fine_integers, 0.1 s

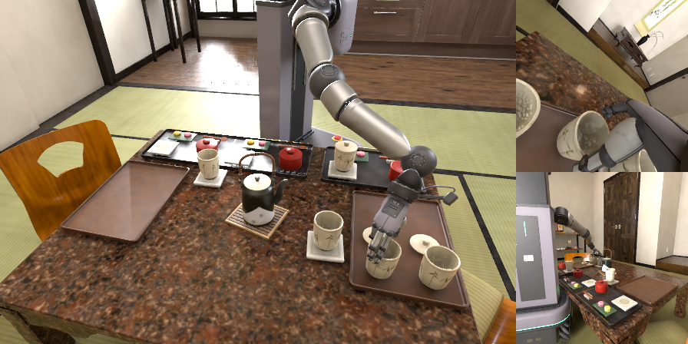R 522 -503 423, 0 1 -100, -9 -100 -1, 81, tips 13 -9 103, 20 88 105, 6 89 105, -9 34 55. Base. Camera 632 -1063 996, -53 61 -58, 77 64 -3
52178,-50345,42330,-31295,1435,6,8060,1263,-932,10331,1966,8793,10472,553,8900,10483,-884,3415,5538,0,0,0

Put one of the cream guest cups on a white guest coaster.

52220,-50395,41008,-31313,1429,5,8060,1256,-933,10329,1979,8913,10465,555,8882,10485,-882,3416,5529,4,7,-1
